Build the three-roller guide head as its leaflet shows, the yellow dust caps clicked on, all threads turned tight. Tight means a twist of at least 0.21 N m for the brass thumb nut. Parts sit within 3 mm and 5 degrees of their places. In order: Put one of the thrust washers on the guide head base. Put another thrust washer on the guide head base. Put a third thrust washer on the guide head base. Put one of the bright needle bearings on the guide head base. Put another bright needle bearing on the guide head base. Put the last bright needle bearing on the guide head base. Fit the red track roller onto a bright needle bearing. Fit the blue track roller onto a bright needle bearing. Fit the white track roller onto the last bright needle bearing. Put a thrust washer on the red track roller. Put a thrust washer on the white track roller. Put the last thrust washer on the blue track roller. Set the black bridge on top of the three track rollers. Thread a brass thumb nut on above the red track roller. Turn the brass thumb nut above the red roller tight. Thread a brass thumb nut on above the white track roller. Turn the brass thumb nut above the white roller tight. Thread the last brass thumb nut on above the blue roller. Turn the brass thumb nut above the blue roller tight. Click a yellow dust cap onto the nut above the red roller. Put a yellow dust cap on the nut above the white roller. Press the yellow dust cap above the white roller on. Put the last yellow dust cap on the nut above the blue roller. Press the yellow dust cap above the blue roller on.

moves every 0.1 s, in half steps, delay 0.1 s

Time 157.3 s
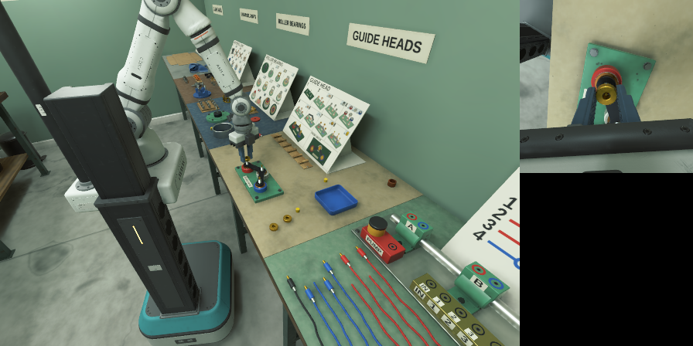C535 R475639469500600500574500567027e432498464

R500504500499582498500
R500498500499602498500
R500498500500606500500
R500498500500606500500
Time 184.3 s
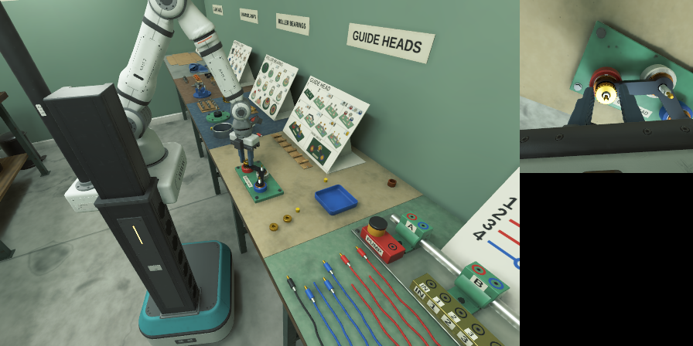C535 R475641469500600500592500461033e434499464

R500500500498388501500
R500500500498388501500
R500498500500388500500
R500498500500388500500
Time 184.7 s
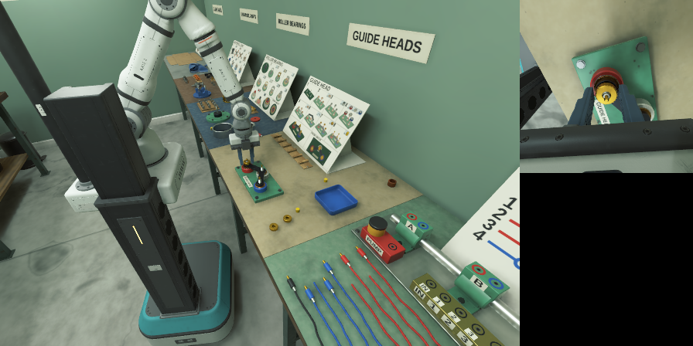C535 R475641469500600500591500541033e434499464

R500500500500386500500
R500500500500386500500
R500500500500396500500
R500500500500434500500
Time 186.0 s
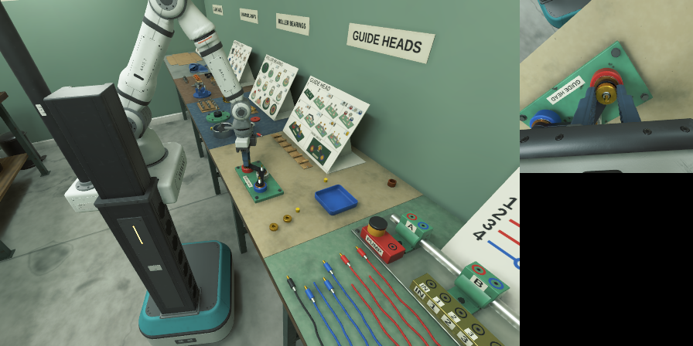C535 R475641469500600500511500599027e434499465

R499500498500584500500
R499500498500600500500
R499500498500600500500
R499500498500602500500
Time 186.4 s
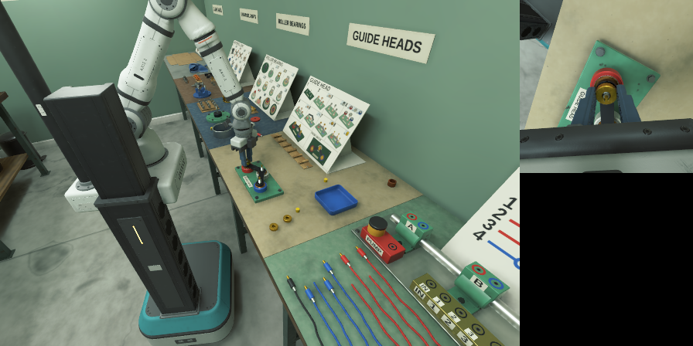C535 R475641469500600500570500571027e434499465

R500500500500602500500
R500500500500602500500
R500500500500602500500
R499500498500602500500
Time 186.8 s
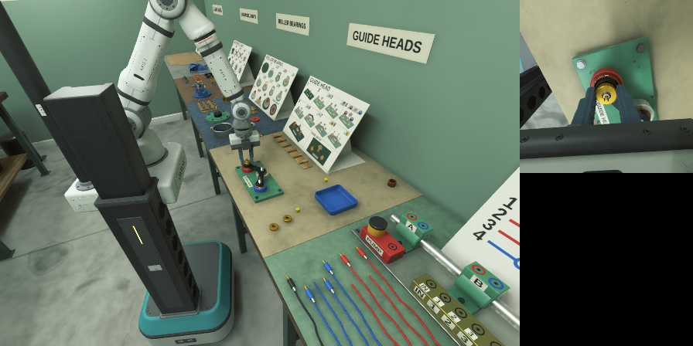C535 R475641469500600500600500504027e434499465

R499500498500602500500
R499500498500602500500
R499500498500600500500
R500500500499600498500
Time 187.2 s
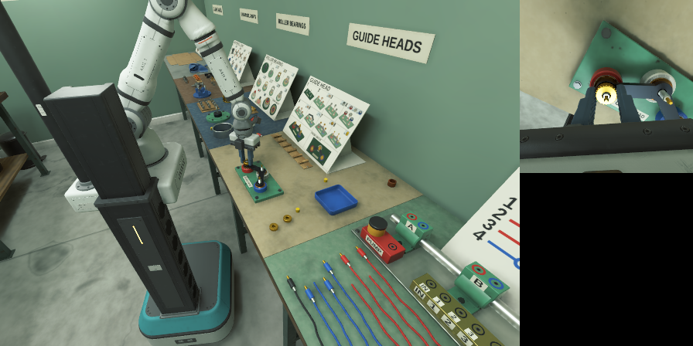C535 R475641469500600500576500435027e434499464

R500500500499600498500
R499500498500594500500
R499500498500586500500
R499500498500582500500
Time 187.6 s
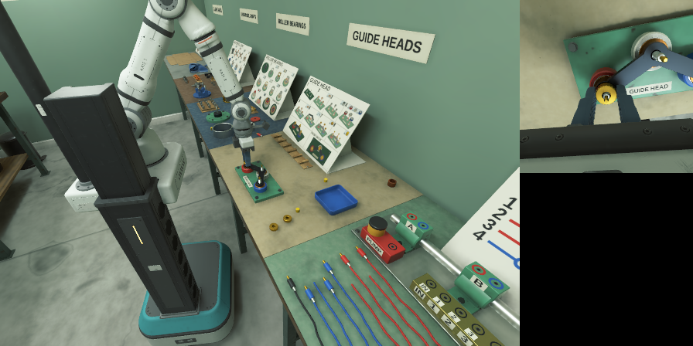C535 R475641469500600500517500401027e434499464

R500498500500582500500
R502498499500582500500
R502500499500576500500
R499500498500550500500
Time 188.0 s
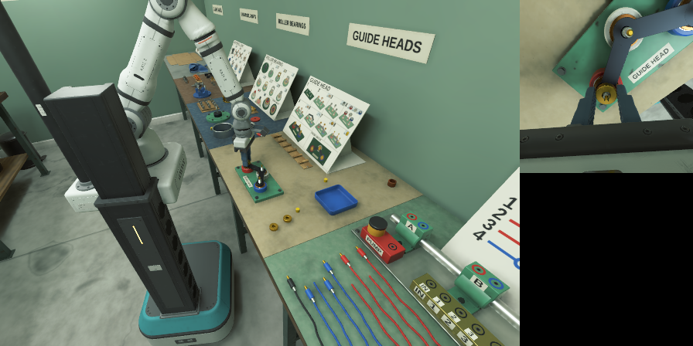C535 R475641469500600500460500408028e434499464

hold
hold
R499500498500544500500
R499500498500580500500
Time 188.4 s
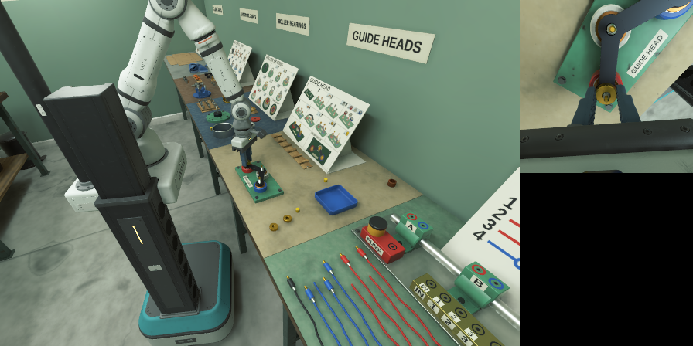C535 R475641469500600500443500418028e434499464

R499500498498562501500
R498500501500526500500
hold
R498500501500500500500
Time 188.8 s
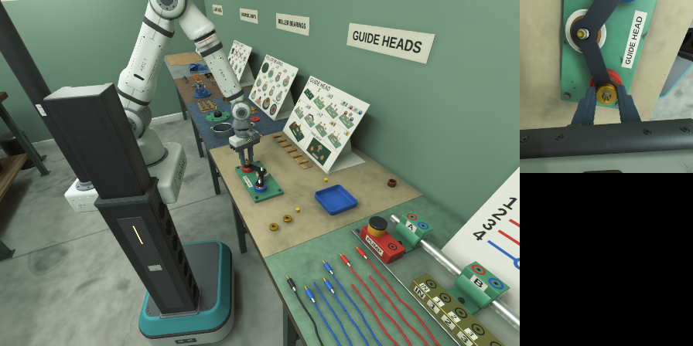C535 R475641469500600500422500437027e434499464

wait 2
R498500501500500500510
R498500501500500500509
hold
R500498500
hold
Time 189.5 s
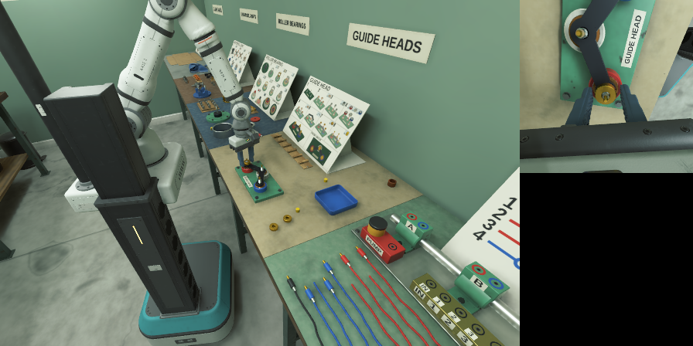C535 R475641469500600500422500437036e434499464

hold
hold
R500476500
R501452497500496500504
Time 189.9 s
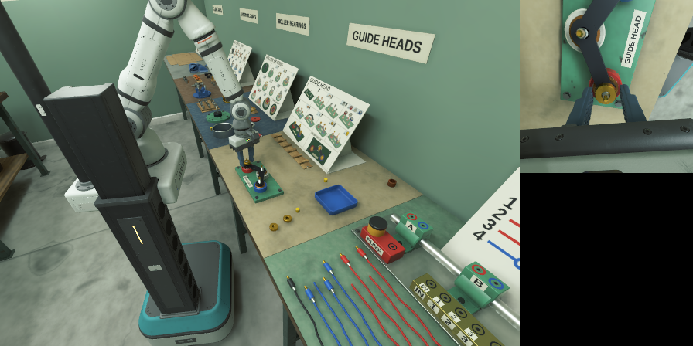C535 R475640469500600500422500437036e432498464

R505432490500486500500
R512428479500476500500
R525444457500470500500
R536468434500466500500
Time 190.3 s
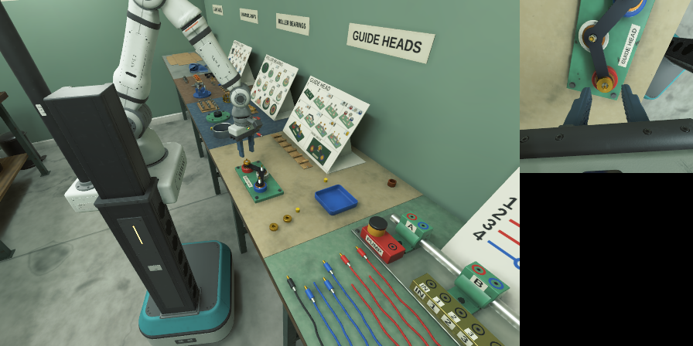C535 R477626464501600500433501426040e422492461

R543488422499464503500
R544496419498464501500
R543498422500464500500
R543498422500464500500
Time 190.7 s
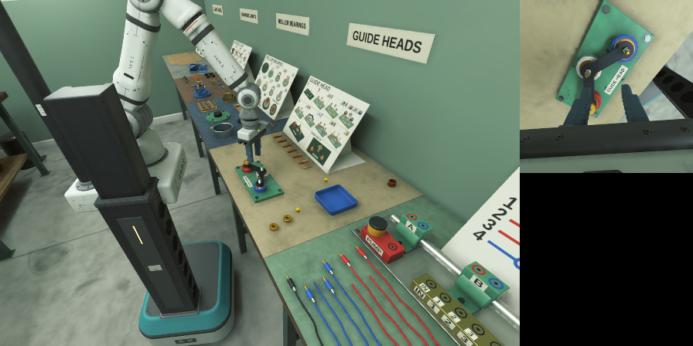C535 R486624447500600501455501411040e426494453

R544500419498464501500
R544502419497464499500
R542500420499466498500
R542500420500466500500
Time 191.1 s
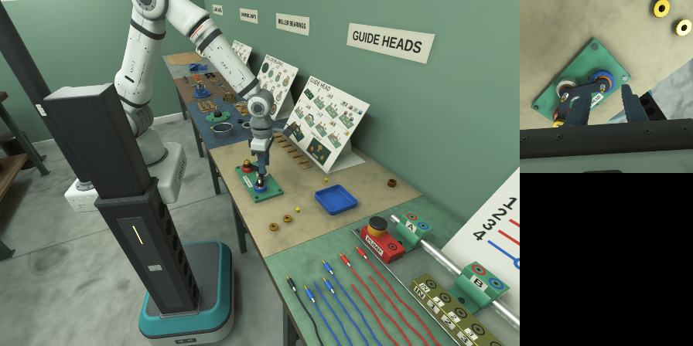C535 R496624430500600500480500402040e432499445

R544500419498464501500
R544502421498464501500
R543508422500464500500
R541520424500464500500
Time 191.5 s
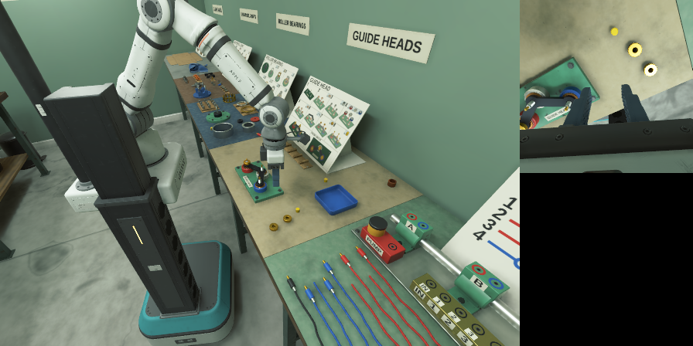C535 R505624412500600500507500400040e439505436

R535540435499466498500
R526558453499466498500
R514570474499468498500
R507574489498472501500
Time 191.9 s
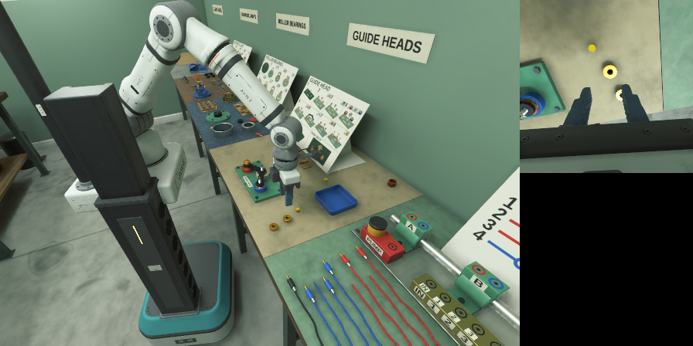C535 R511636401500600501532501405040e447515429

R502564499498482501500
R501546502499490498500
R498524501
R498508501500500500500
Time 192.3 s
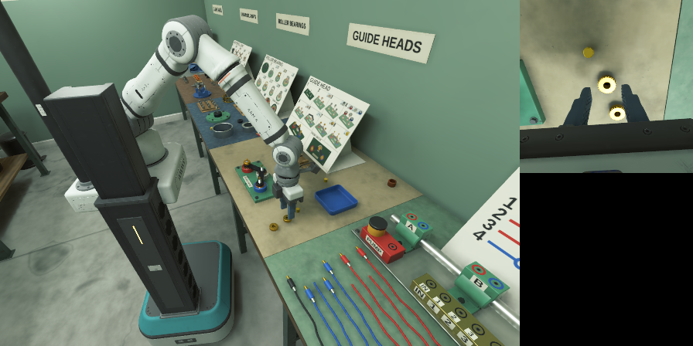C535 R511646401500600500540500409040e451521427

hold
hold
R502512499
R501526497
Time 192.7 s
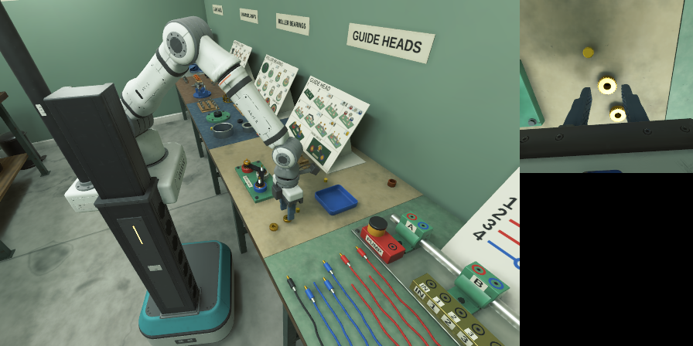C535 R511647401500600500540500408040e452522427

R502532499
R500528500
R500516500
hold
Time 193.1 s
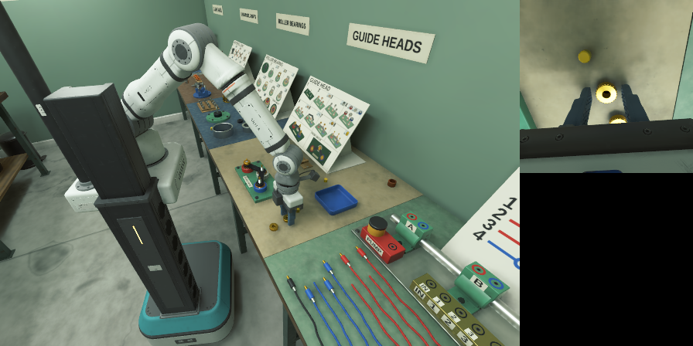C535 R511653401500600500540500408040e454525426

hold
R500500500500500500476
hold
hold
hold
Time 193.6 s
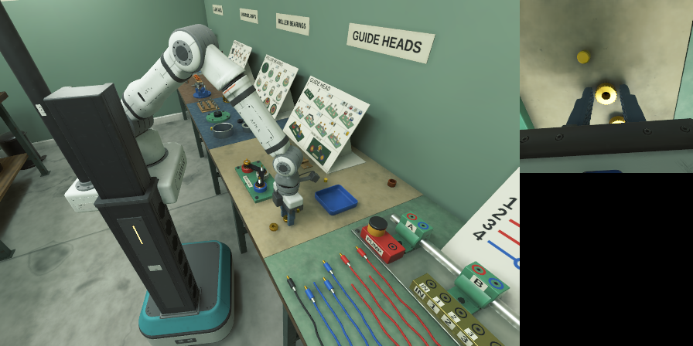C535 R511653401500600500540500408027e454525426

hold
hold
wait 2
R501472502
R501444502500498500500
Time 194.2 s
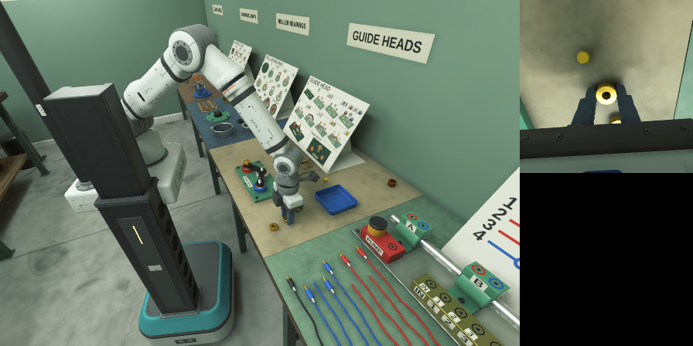C535 R511651401500600500540500408027e453524426

R498420501500488500500
R497410503500476500500
R495408517500468500500
R487416536500466500500
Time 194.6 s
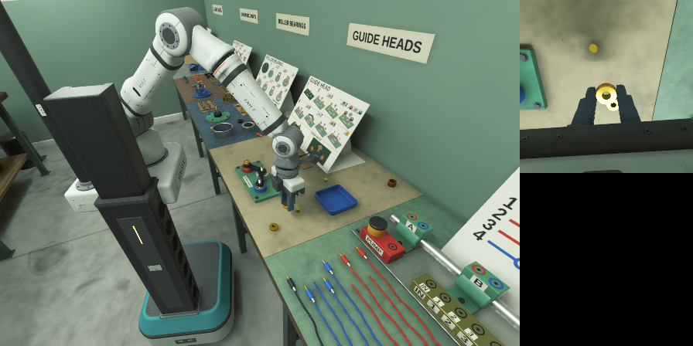C535 R511633402500600500554500416027e445513430

R478438565500464500500
R469462587500464500500
R465482601501462502500
R465494605501462502500
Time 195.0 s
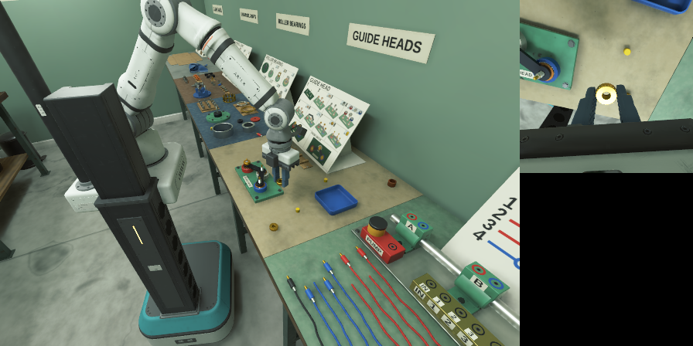C535 R505624419500600500574499433027e438503440

R465500605500462500500
R463500606500462500500
R463500606500462500500
R464504604501462502500
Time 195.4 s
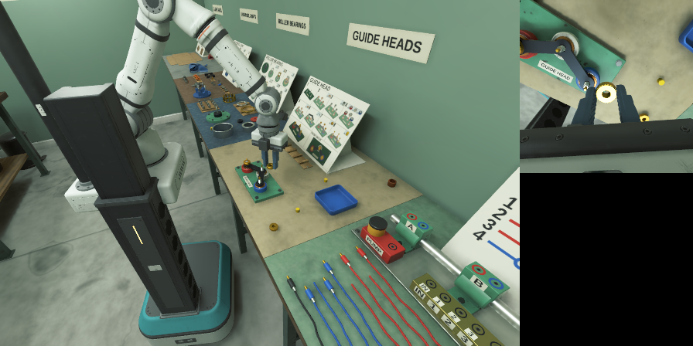C535 R497624442501600499590499457027e432498451

R466516597503464501500
R471528586502466499500
R481538555500476500500
R491540524501486502500
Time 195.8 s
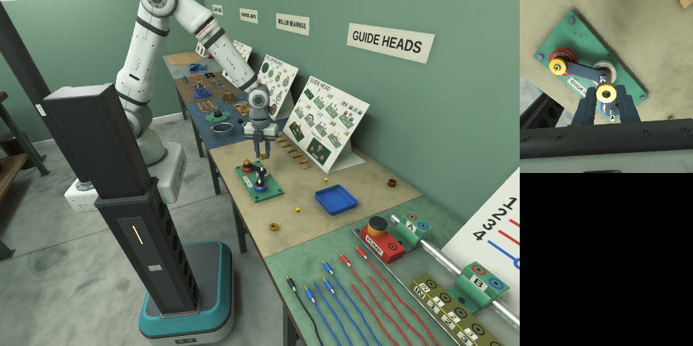C535 R491629460501600499598499479027e432498459

R499528504
R500510500502498499500
hold
hold
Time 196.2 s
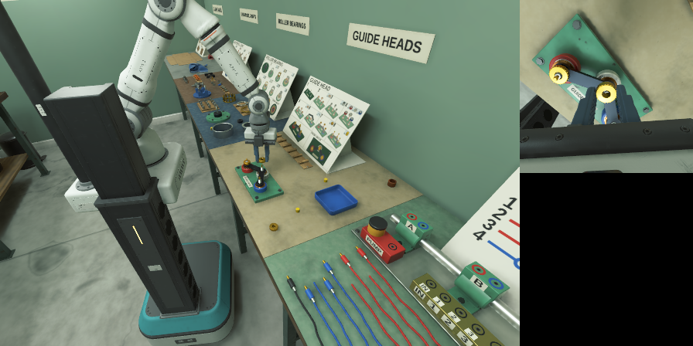C535 R491633461500600500598500482027e435499460

R498506488
R497514478
R498520482
R499526492
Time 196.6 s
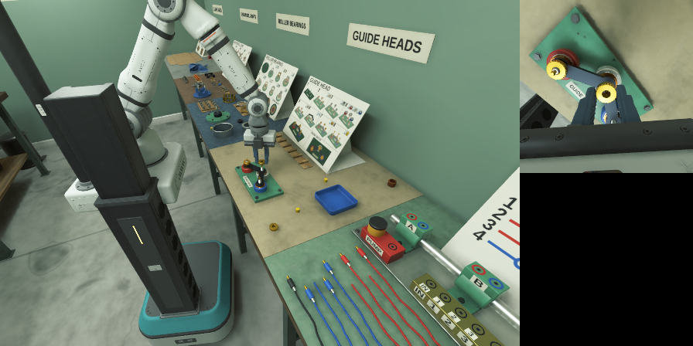C535 R490635458500600500598500482027e436500458

R500528500
R500522500500508500500
R501514502500544500500
R501506502500582500500
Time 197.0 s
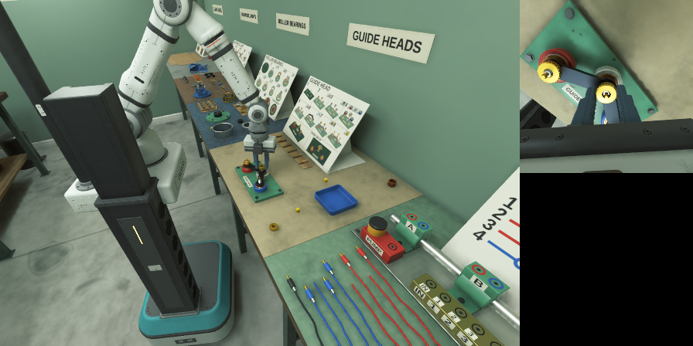C535 R490639457500600500595500469027e439503458

R501506502500602500500
R503506501500606500500
R503506501500606500500
R502506499499606498500
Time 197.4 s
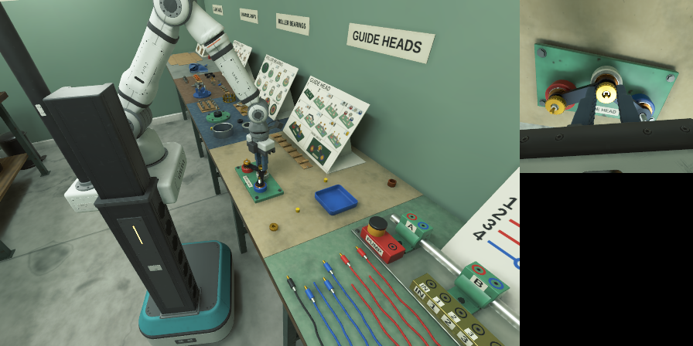C535 R490639457500600500548500412027e439503458

R502506499499606498500
R502506499500608500500
R502506499500608500500
R501506497499606498500
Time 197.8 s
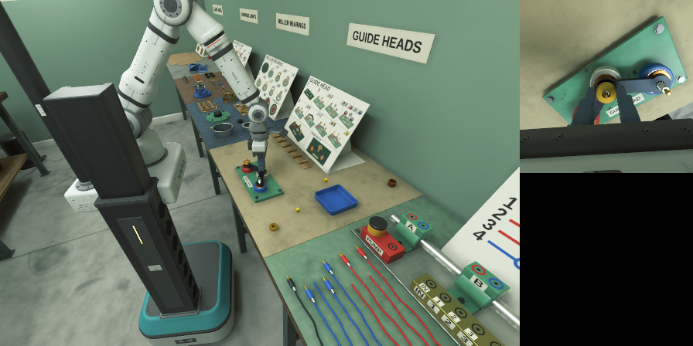C535 R490639457500600500472500404027e439503458

R501506497499606498500
R501506497500608500500
R499506498500608500500
R499506498499606498500
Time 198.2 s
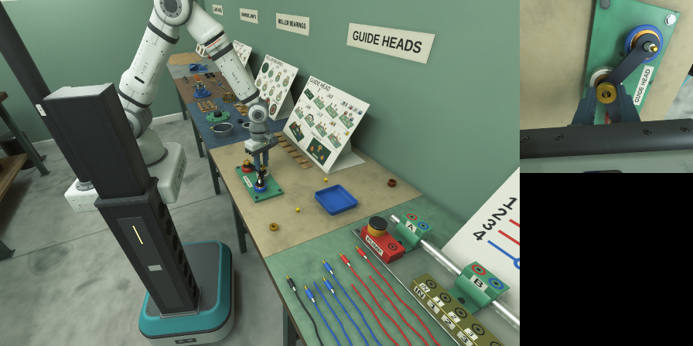C535 R490639457500600500413500451027e439503458

R499506496499606498500
R499504496500606500500
R497504497500608500500
R497504497500608500500
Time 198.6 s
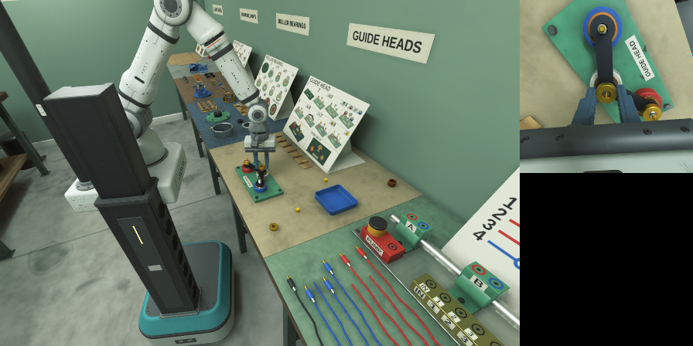C535 R490639457500600500404500526027e439503458

R497504499500606500500
R497504499500606500500
R496504499500608500500
R496504499500600500500
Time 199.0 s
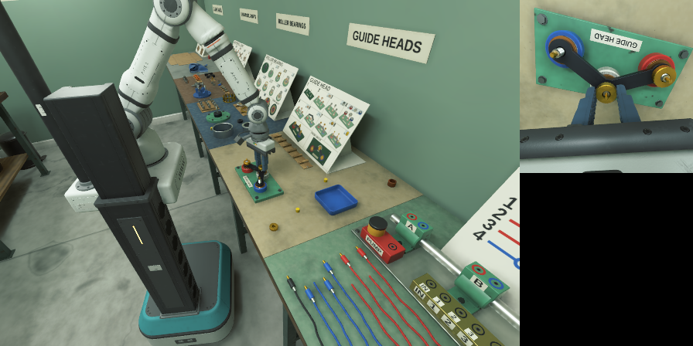C535 R490639457501600500450500587027e439502458

R496504499500564500500
hold
R496504499499506503500
hold
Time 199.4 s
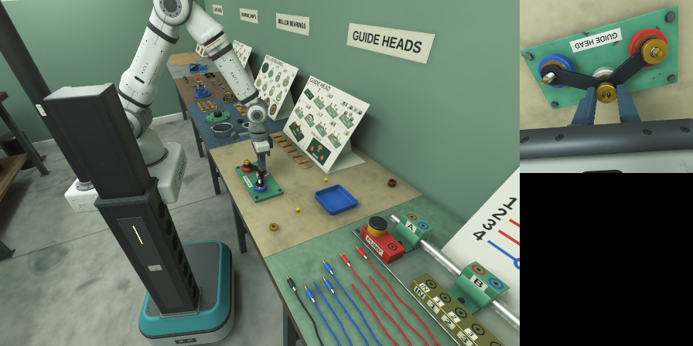C535 R490639457501600500476500597027e439502458

hold
R496504499501500502510
R496504499501500502506
hold
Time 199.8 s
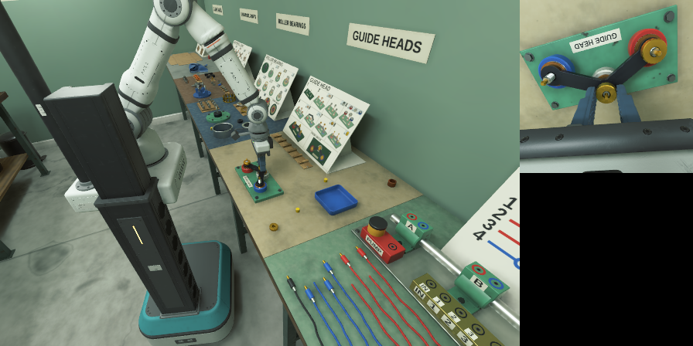C535 R490640457500600500476500597033e439503458

hold
R502498499500492500500
R502500499500454500500
R500500500500412500500
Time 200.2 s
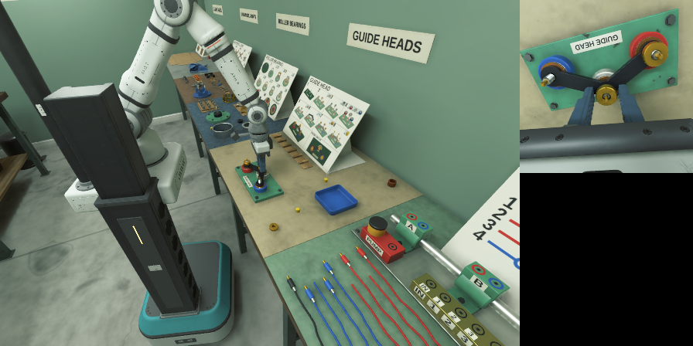C535 R490640457500600500463500593033e440503458

R501500502500392500500
R501498502500388500500
R500500500500388500500
R500500500500388500500
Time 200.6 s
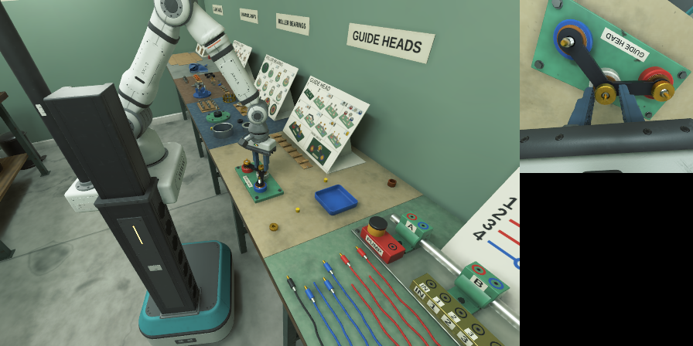C535 R490640457500600500407500537033e439503458

R500500500500388500500
R500500500500388500500
R500500500500388500500
R500500500498388501500
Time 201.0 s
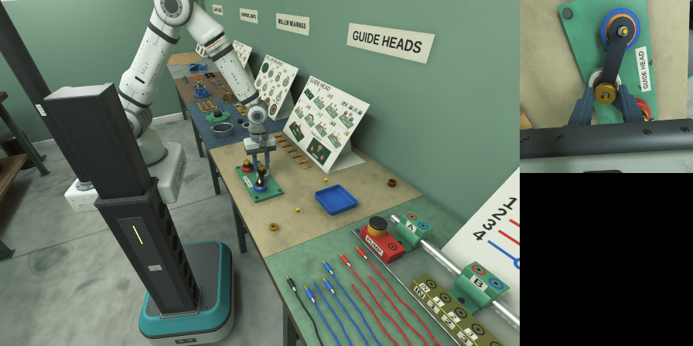C535 R490640457500600500410500457033e439503458

R500500500498388501500
R500500500500388500500
R500500500501388502500
R500500500501388502500
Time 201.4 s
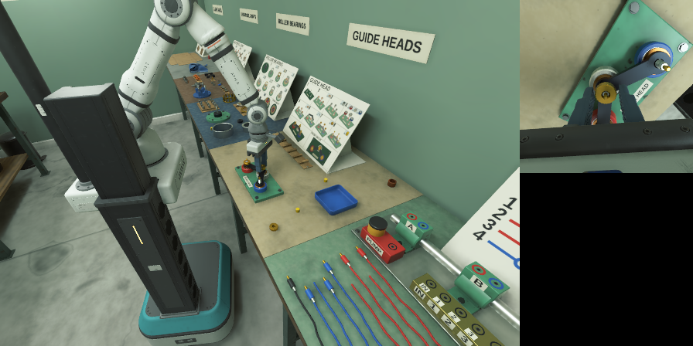C535 R490640457500600500471500404033e439503458

R501500502500386500500
R500498500500388500500
R500498500500388500500
R502500499500388500500
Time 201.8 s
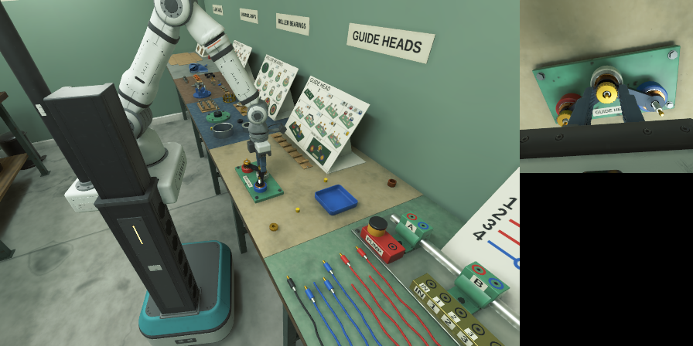C535 R490640457500600500551500414033e439503458

R500500500498388501500
R500500500498388501500
R500500500500388500500
R500500500500388500500
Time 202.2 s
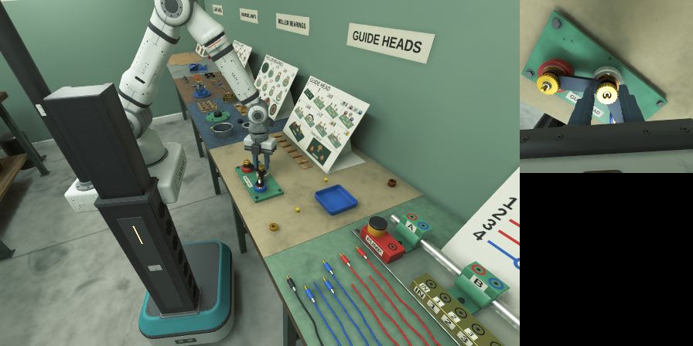C535 R490640457500600500598500480033e440503458

R500500500500388500500
R500500500500386500500
R500500500500388500500
R500500500500388500500
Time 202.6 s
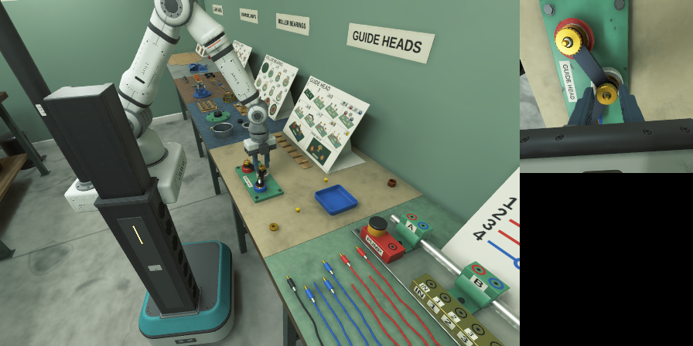C535 R490640457501600500581500559033e439503458

R500500500498388501500
R500500500498396501500
R501500502500434500500
R500498500500474500500
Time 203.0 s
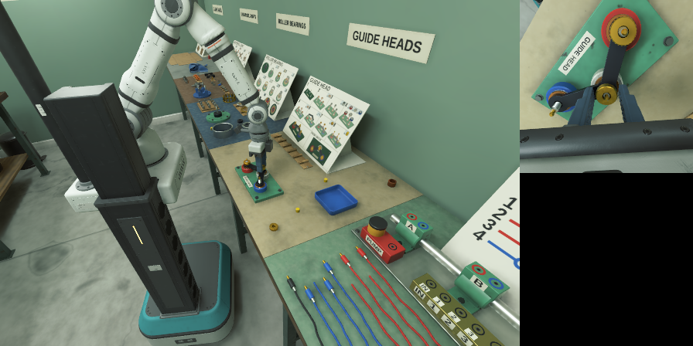C535 R490640457501600500524500597033e440503458

hold
R500500500500500500484
hold
hold
hold
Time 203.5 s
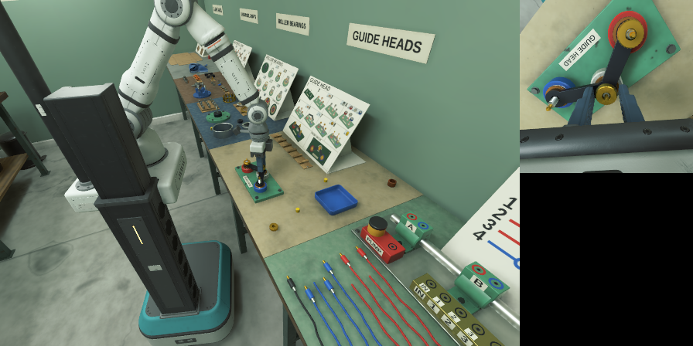C535 R490640457501600499522500598028e440503458

hold
hold
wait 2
R500500500500548500500
R500500500500594500500
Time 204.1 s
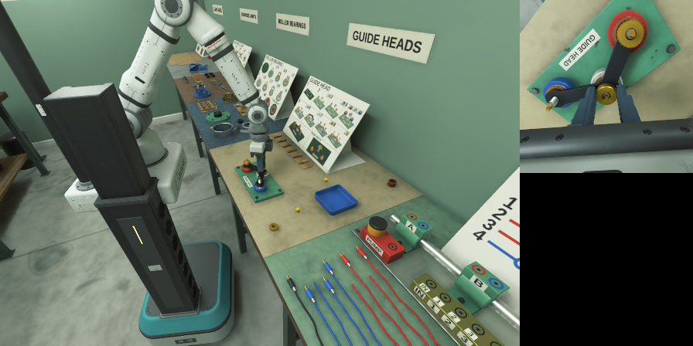C535 R490640457500600499535500594027e440503458

R500500500500610500500
R500500500502612499500
R500500500502614499500
R500500500500612500500
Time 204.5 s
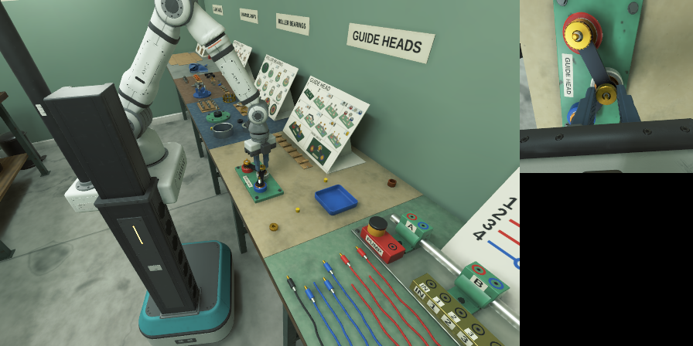C535 R490640457500600500593500538027e440503458

R500500500499612498500
R500500500499614498500
R500500500500614500500
R499500498500612500500
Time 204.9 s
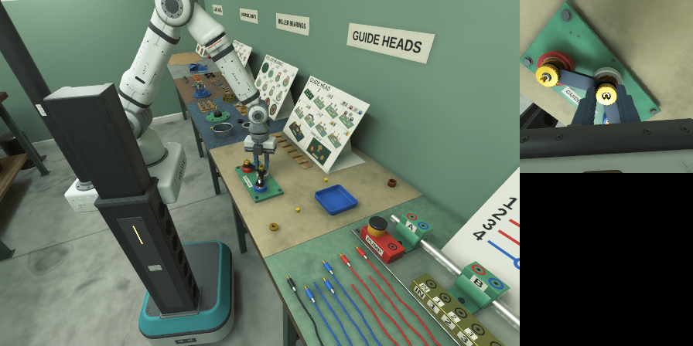C535 R490640457500600500590500457027e440503458

R499500498499612498500
R498500501499612498500
R498500501500614500500
R498500501500614500500
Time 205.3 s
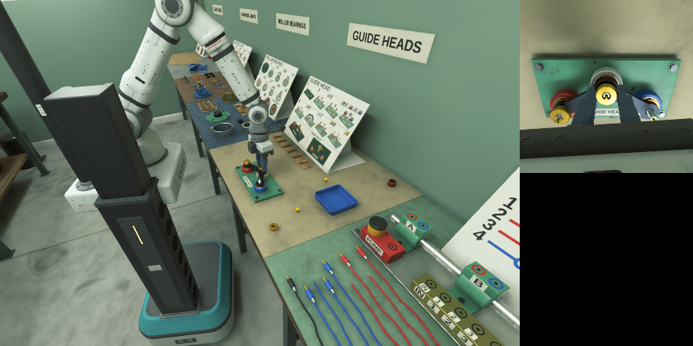C535 R490640457500600500529500404027e440503458

R498500501500612500500
R498500501500612500500
R498500501500612500500
R498500501500612500500
